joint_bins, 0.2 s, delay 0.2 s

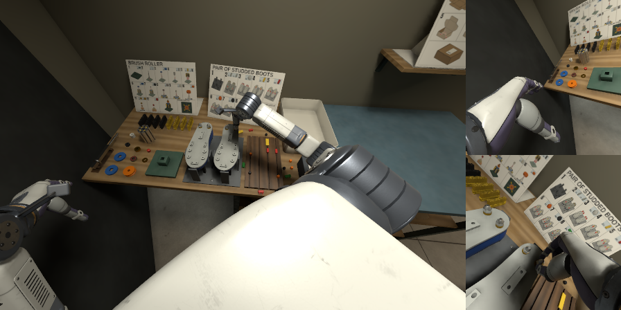R joints 10 47 -7 109 24 -80 49, 530 -413 135, 3 4 -100, 87 -50 1, 3, tips 15 34 124, 16 59 126, 6 45 62, -10 43 56, -22 42 51. L joints 19 18 -10 135 12 -102 28, 496 197 253, 18 -9 -98, -98 -8 -18, 96, tips 15 12 123, 21 -106 124, 4 -106 125, -13 -107 122, -28 -104 102. Torso joints 819. Base. Head -40 54. Camera 105 -46 672, 45 -37 -81, -64 -77 0

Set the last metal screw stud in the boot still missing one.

147 105 124 109 94 86 171 0 128 128 128 128 128 128 128 128 128 128 128 128 128 128 128 128 128 128 128 128 128 128 255 128 128 128 128 128 128 128 128 128 128 128 128 128 128 128 128 128 128 128 128 128
